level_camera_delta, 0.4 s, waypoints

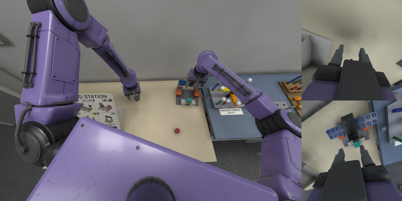R 247 587 378, 1 100 1, 98 -1 -21, 50. L -110 675 351, 0 100 0, 97 0 24, 50. Base. Head 20 64. Camera 757, 0 90 43, 100 0 0

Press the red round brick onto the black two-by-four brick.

R449572349499541501500 L500500500 B500500500 E500500
